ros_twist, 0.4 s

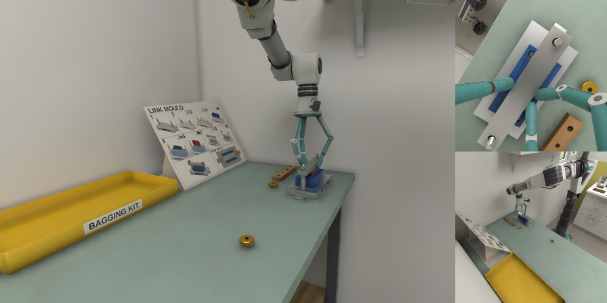R -96 -600 78, 10 8 -99, 33 -94 -5, 25, tips 0 -32 199, 6 9 197, -13 8 197. Base. Camera 626 -147 309, -64 -73 -22, -75 66 -4

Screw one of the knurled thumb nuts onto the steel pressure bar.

twist: {linear: {x: 0.035, y: -0.030, z: 0.096}, angular: {x: -0.26, y: 0.05, z: 0.38}}
gripper: {position: 0.059}
thumb: {thumb_x: 0.000, thumb_y: -0.018, thumb_z: 0.000}
index: {index_x: 0.055, index_y: 0.022, index_z: 0.003}
middle: {middle_x: -0.037, middle_y: 0.024, middle_z: 0.005}
cmd_vel: {linear: {x: 0.000, y: 0.000}, angular: {z: 0.000}}
